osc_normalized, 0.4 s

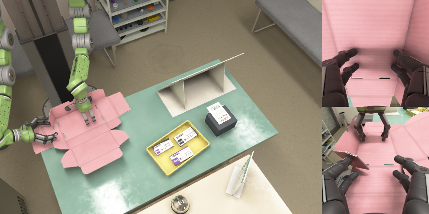R 468 -151 898, -5 90 -44, 100 5 0, 87, tips 18 -55 145, 18 48 147, -18 48 147, -18 -47 147. L 449 39 868, 0 0 -100, -100 -4 0, 74, tips 18 44 146, 18 -45 147, -18 -45 147, -18 45 147. Base. Camera 1343 -23 2266, -46 26 -85, 46 89 3

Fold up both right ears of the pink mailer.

[0.008, -0.001, -0.005, 0.000, 0.000, 0.000, -0.24, 0.000, 0.038, 0.004, 0.000, 0.000, 0.000, 0.000, -0.012, 0.000, 0.000, 0.000, 0.000, 0.023, -0.005, 0.037, 0.003, -0.038, 0.009, -0.16, 0.000, 0.000, 0.000, 0.000, 0.005, -0.007, 0.000, 0.005, -0.007, 0.000, 0.000, 0.000, 0.000, 0.000, 0.000]
